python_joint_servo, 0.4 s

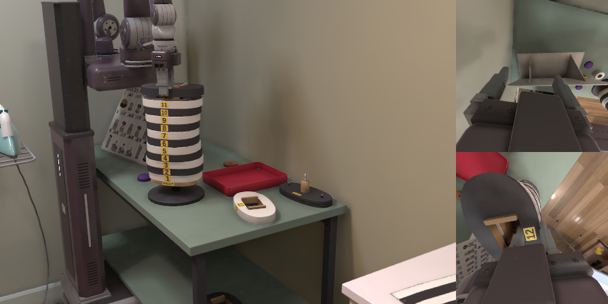R joints 93 5 16 135 0 24 -46, 47 -436 1083, 0 0 -100, -73 -68 0, 32. L joints 10 -18 51 113 -1 34 -10, 300 232 1080, -1 0 -100, 0 -100 0, 94. Torso joints 821. Base. Camera -611 -1939 1366, 48 83 -28, 86 -51 -1
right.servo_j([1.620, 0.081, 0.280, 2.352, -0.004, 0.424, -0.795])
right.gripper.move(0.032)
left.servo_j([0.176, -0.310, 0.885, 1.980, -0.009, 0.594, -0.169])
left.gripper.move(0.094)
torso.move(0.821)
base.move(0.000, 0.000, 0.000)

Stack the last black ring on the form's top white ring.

right.servo_j([1.622, 0.108, 0.306, 2.349, -0.001, 0.372, -0.800])
right.gripper.move(0.022)
left.servo_j([0.176, -0.310, 0.885, 1.980, -0.010, 0.593, -0.168])
